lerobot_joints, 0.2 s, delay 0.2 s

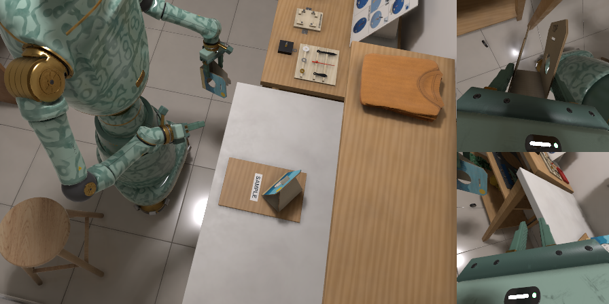R joints 24 34 -87 98 -58 -31 -126, 341 -2 808, 62 70 -35, 62 -16 77, 24. L joints -12 15 10 80 56 -75 -23, 269 352 644, 14 -23 -96, -41 -90 15, 72. Torso joints 396. Base. Camera 626 -577 2029, -11 38 -92, 95 32 2
{"right_j1.pos": 24.5, "right_j2.pos": 34.3, "right_j3.pos": -86.6, "right_j4.pos": 98.2, "right_j5.pos": -58.3, "right_j6.pos": -30.9, "right_j7.pos": -126.4, "right_grip.pos": 22, "left_j1.pos": -11.5, "left_j2.pos": 15.5, "left_j3.pos": 10.4, "left_j4.pos": 79.9, "left_j5.pos": 56.4, "left_j6.pos": -74.7, "left_j7.pos": -22.9, "left_grip.pos": 66, "t1.pos": 396.0, "forward.pos": 0.0, "left.pos": 0.0, "turn_left.pos": 0.0}

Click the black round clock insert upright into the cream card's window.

{"right_j1.pos": 24.5, "right_j2.pos": 34.1, "right_j3.pos": -86.8, "right_j4.pos": 98.1, "right_j5.pos": -58.0, "right_j6.pos": -31.3, "right_j7.pos": -126.9, "right_grip.pos": 22, "left_j1.pos": -11.5, "left_j2.pos": 15.6, "left_j3.pos": 10.4, "left_j4.pos": 79.7, "left_j5.pos": 56.8, "left_j6.pos": -74.6, "left_j7.pos": -23.3, "left_grip.pos": 65, "t1.pos": 395.9, "forward.pos": -1.1, "left.pos": 14.0, "turn_left.pos": 0.0}
